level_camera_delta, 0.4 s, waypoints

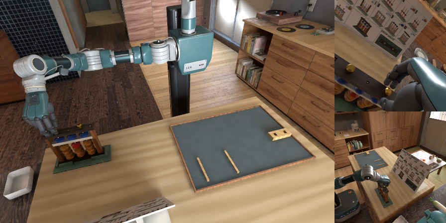R -436 451 478, 1 100 -2, 23 -2 -97, 24, tips 15 28 124, 24 66 125, 7 68 125, -10 42 58, -22 40 53. Base. Camera 1444, -4 64 77, 100 6 0

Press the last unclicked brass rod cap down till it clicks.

R499489500500500500503t500498500i500502500m500501500r500499505l500499504
